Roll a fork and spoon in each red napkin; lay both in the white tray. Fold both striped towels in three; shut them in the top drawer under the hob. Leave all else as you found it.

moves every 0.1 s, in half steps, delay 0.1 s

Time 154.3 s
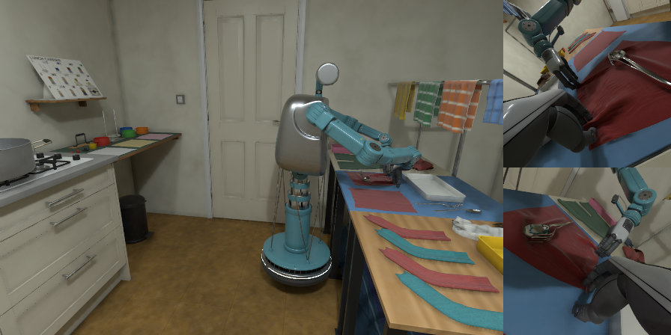C517 R703635609500600499522500598036t515522624i521574625m504571625e637578556 L710635656500600499504501600012t516461620i520433624m504435624e673567734

Lt499506503
Lm500500501
Lm500501500
Lt500503501i501498501
R498490500 L500494500t500503501i501497501m500501500
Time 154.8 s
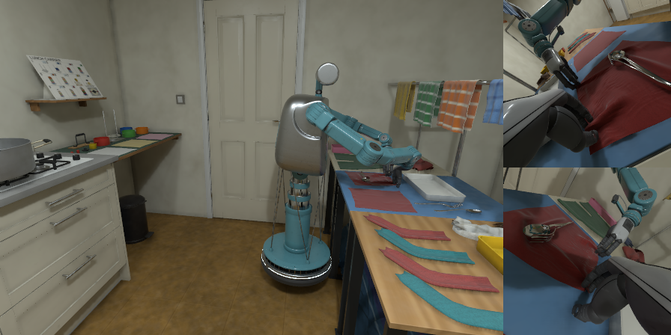C517 R703635609500600499522500598034t515522624i521571625m504571625e637578556 L710635656500600499504501600016t515466623i520434624m504436625e673567734

R498472500 L498476502
R498458500e503480483 L498458500
R496454501e505478483 L496452501t500509501i500498501m500492501
R496454501e503480485 L498452500i500498500
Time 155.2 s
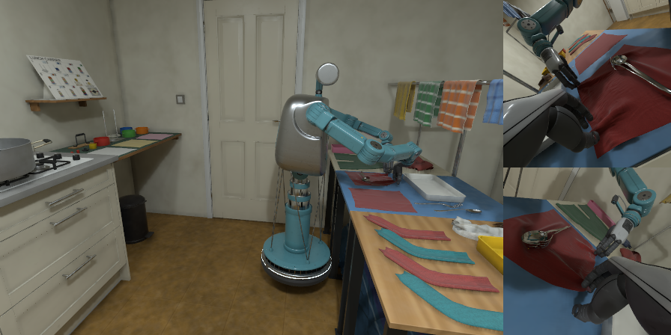C517 R703629609500600499522501598034t515522624i521571625m504571625e637576554 L710629656500600500504500600020t515469624i521431625m504437625e673565736

R496454501 L498454500
R498464500 L498464500
R500482500 L498482500
hold
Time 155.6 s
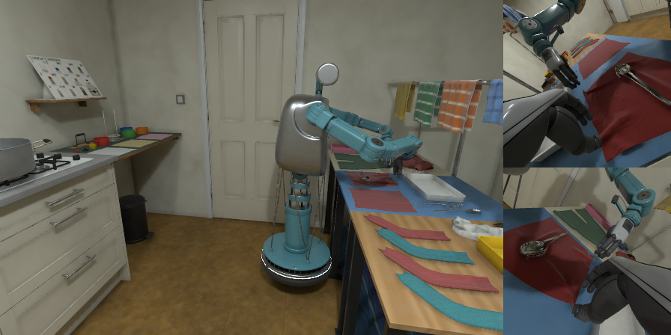C517 R702620609501600499522500598034t515522624i521571625m504571625e638572551 L709621656500600500504500600033t515477625i521429625m504429626e674561738

hold
hold
B496500500
B484500500
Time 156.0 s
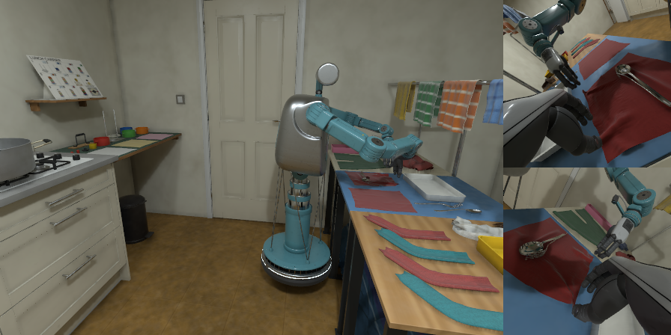C517 R702620609500600499522500598034t515522624i521571625m504571625e638572551 L709620656500600500504500600033t515477625i521429625m504429626e674560738

B468500500
B455500501
B450500501
B452500500
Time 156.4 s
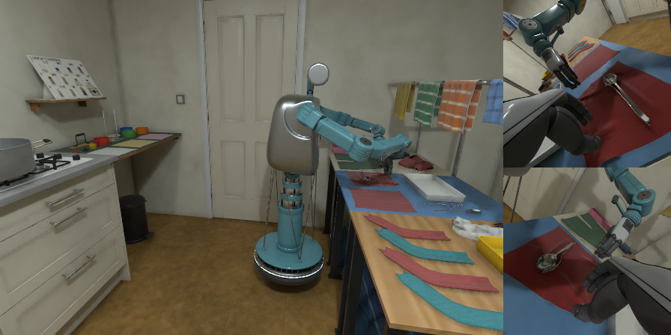C517 R687620612500600499522500598034t515522624i521571625m504571625e626572554 L694620659500600500504500600033t515477625i521429625m504429626e662560741

B461500500
B475500500
hold
hold
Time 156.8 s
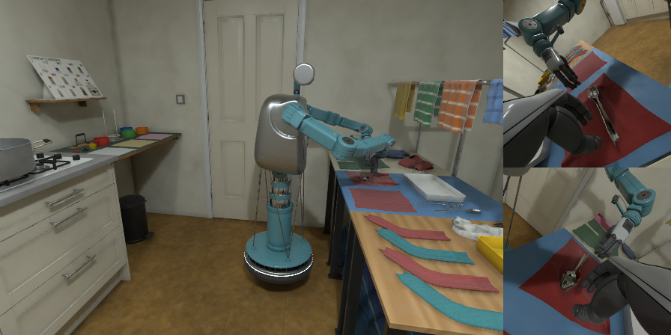C517 R672620615501600499522500598034t515522624i521571625m504571625e608572557 L679620662500600500504500600033t515477625i521429625m504429626e644560744

R504504499500506500500t500501500m500499500 L504504499500494500500t500497500m500502500 B500500500
R498500500500512500500 L496500501500488500500t500496499m500501499
R490496502500518500500t500506499i500497500m500498500 L491496504500482500500t500491498i500503499m500503499
R494500501500522500500t500502500i500498500m500498500 L496500503500478500500t500499500i500501500m500501500
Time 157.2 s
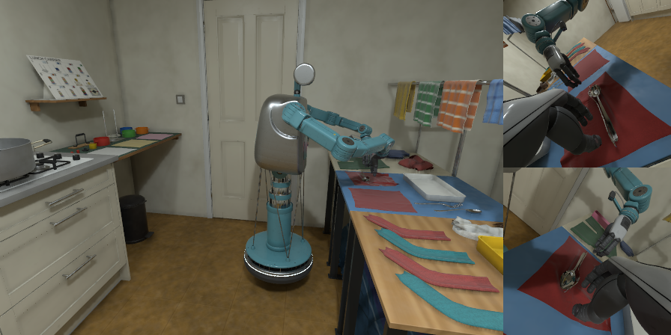C517 R672620615501600499528500596033t515523624i521571625m504571625e607573556 L679620662500600500498500600029t515474624i521429625m504430625e644560745

R496502501500528500500t500503500 L497504505500472500500t500495499i500502500m500502500
R492498501502532500500t501509498i500494499m500496499 L491500504500468500500t501492498i499505499m500503499
R490498502502532500500t500501500i500499500m500499500 L489498504500468500500t501487496i499508498m500505498
R492502501500532500500t500507498i500495499m500497499 L491500504500468500500t500505501i500500501m500500501
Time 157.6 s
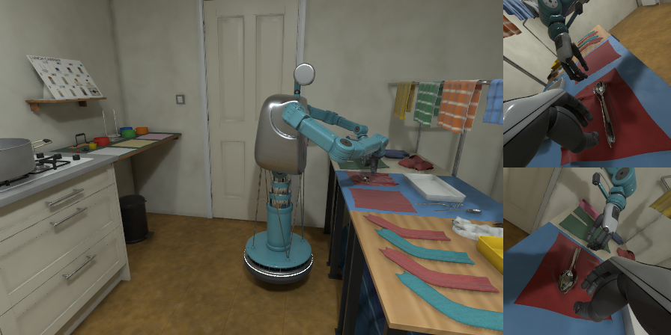C517 R670620615500600500547500588023t516530623i521567625m504568625e604573553 L677620663500600500477500597018t516467623i521433624m504433624e642559749

R492502501500532500500t499495501i500502500m500501500 L491500504500468500500m500498501
R490500502502532500500i500501501 L489500504500468502500t499511503
R490500502502534502500m500501501 L489500504500466502500i500499500
R490500502500534502500 L489500504500466500500e495504507
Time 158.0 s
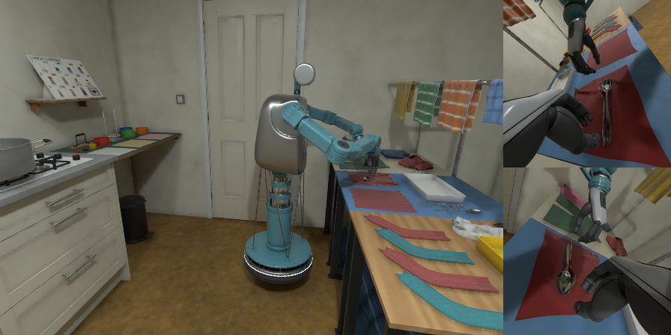C517 R669620616500600500567500575026t515527624i521567625m504568625e600575550 L675621664499600500455500589026t515473624i521432626m504432625e641559752

R490502502500532500500 L489500504500468500500
R490500502500532500500 L488500502500468500500
R488502502500532500500 L486502503500468500500
R488502502500532500500 L486502501500468500500
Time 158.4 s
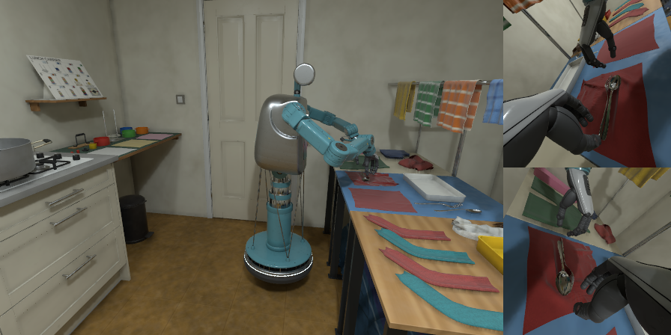C517 R666620616500600500583500556027t515526624i521567626m504568625e597577549 L673621665500600500435500576027t515474625i521432625m504432625e639561753

R486504503500534500500 L486502503500466500500
R486506503500534500500e495512507 L486504503500466500500
R486508503500532500500 L484508503500468500500
R486510503500532500500 L484510503500468500500
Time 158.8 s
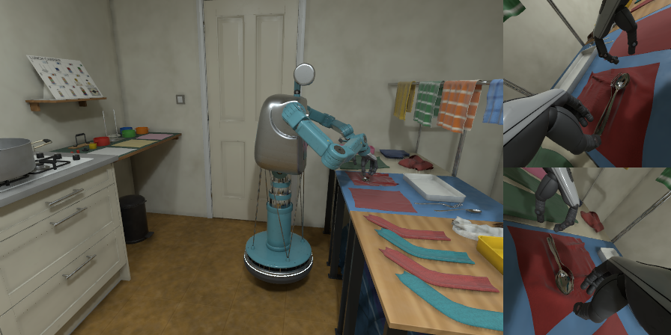C517 R664621616500600500594500535027t515526624i521567626m504568625e595581551 L670621665500600500419500558027t515474625i521432625m504432625e638565752

R484514503500532502500 L482514503500468500500
R484516503500532502500 L482516501500468500500
R482516503500532500500 L482518503502468500500e500520480
R482518503498532500500 L480518504502468500500
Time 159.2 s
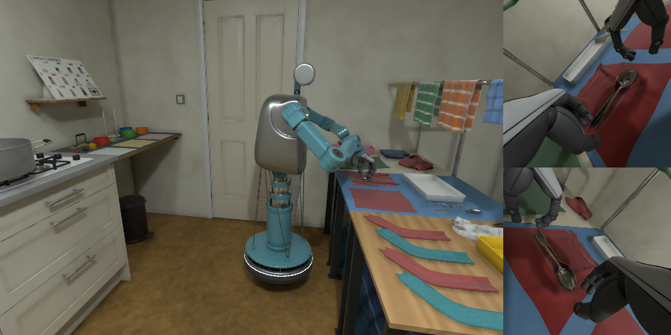C517 R660624617500600501599500512027t515526624i521567626m504568625e594585554 L666624666500600499407500537027t515474625i521432625m504432625e637570749

R482518503498530500500 L482516503500470500500
R487516504500526500500 L482516503500474500500
R489512504500520500500 L486512503500480500500
R492510501500514500500 L490510500500486500500
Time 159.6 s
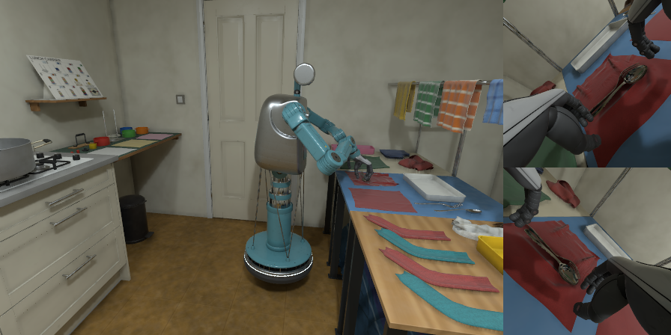C517 R657628618500600501600500491027t515526624i521567626m504568625e593590558 L662628667500600500402500517027t515474625i521432625m504432625e637575745

R494506501500508500500 L496504501502492500500
hold
hold
hold
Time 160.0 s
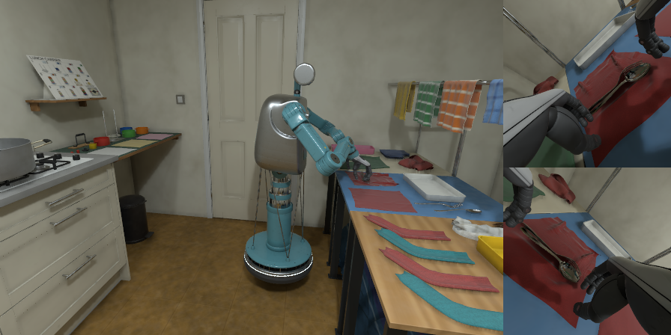C517 R656629618500600501599500486027t515526624i521567626m504568625e592592560 L661628667500600500401500512027t515474625i521432625m504432625e637577743

R500508500 L498510500
R496518503 L496520501
R495524505 L496526501
R495522505 L496524501
R496518503 L498518500
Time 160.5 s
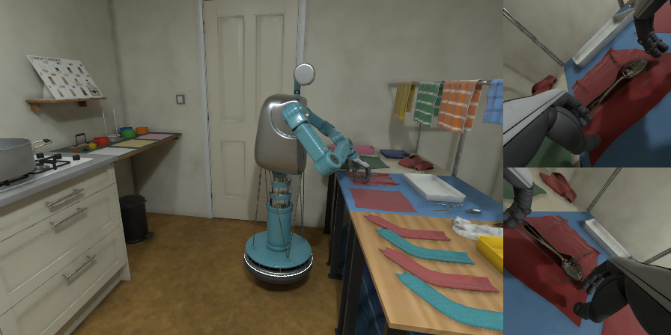C517 R656632618500600501599500486027t515526624i521567626m504568625e591593560 L661632667500600500401500512027t515474625i521432625m504432625e636578743

R500514500 L500514500
R500510500 L500510500
R500508500 L500508500
hold
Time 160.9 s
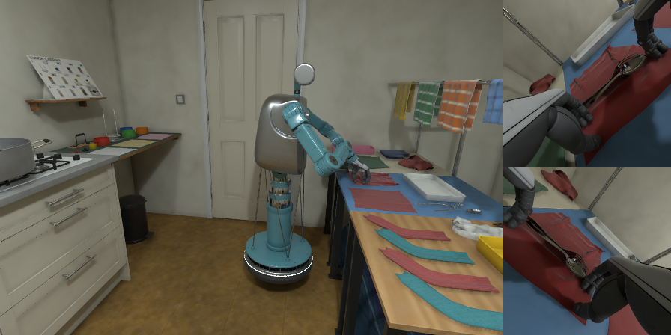C517 R655635619500600500599500486027t515526624i521567626m504568625e590594561 L661635667500600500401500513027t515474624i521433625m504432625e635580743

hold
Rt501500500i500501499
Lt501500500
hold
